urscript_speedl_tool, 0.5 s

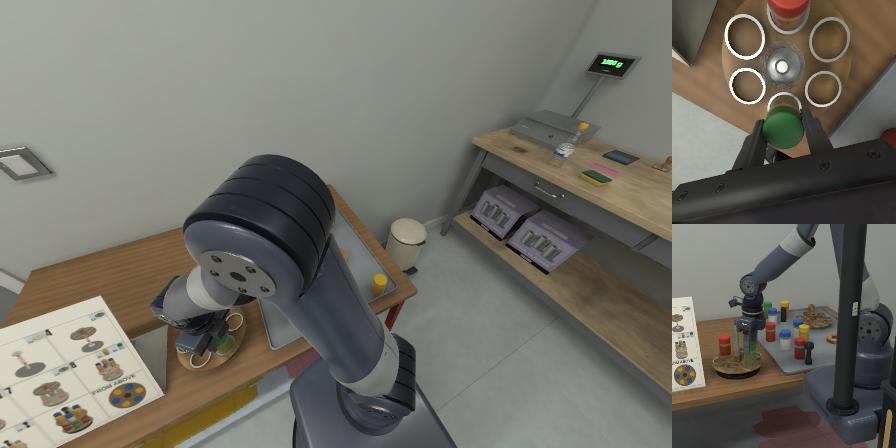R -298 606 193, -9 100 3, 24 0 97, 41. Base. Camera 708, 0 71 70, 100 0 0

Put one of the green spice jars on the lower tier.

speedl(in_tool([-0.001, 0.000, 0.015, 0.00, 0.00, 0.00]), a=5)
rq_move(178)
set_base([0.000, 0.000, 0.000])
